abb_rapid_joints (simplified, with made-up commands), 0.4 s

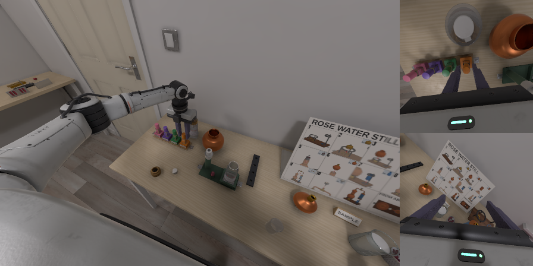R joints -26 34 76 132 -101 87 -43, 336 -514 1056, 83 1 -55, 28 -87 41, 128. L joints 73 34 -80 63 78 -84 -158, 578 271 825, 0 0 -100, -11 -99 0, 36. Torso joints 371. Base. Head 20 46. Camera 146 27 1341, 66 23 -72, 33 -94 0
T_ROB_R: MoveAbsJ [-25.6,33.6,76.1,132.0,-100.5,87.5,-43.2], v10, fine, tool0;
T_ROB_R: g_MoveTo 128.0;
T_ROB_L: MoveAbsJ [73.2,33.9,-80.5,63.2,77.7,-83.8,-157.5], v10, fine, tool0;
T_ROB_L: g_MoveTo 36.2;
Set_torso [370.8];
Set_base [0.0,0.0,0.0];
Set_head [19.5,45.7];

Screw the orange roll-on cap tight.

T_ROB_L: MoveAbsJ [73.9,37.6,-80.2,72.0,75.3,-83.4,-151.0], v100, fine, tool0;
